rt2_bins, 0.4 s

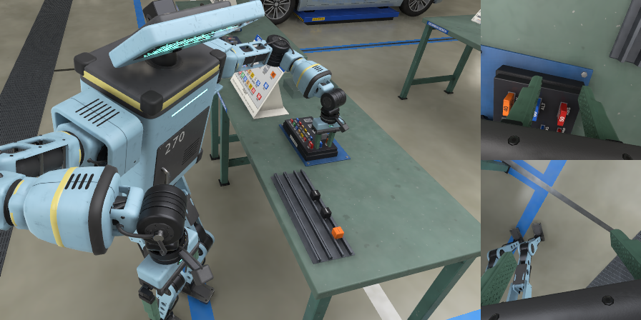R 372 -425 333, 0 0 -100, 0 -100 0, 110. L 419 482 108, 1 1 -100, -72 -70 -1, 44. Base. Camera 633 -694 952, -34 69 -64, 88 47 4

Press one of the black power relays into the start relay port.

0 128 128 128 128 128 128 0 145 59 125 127 129 126 153 128 128 128
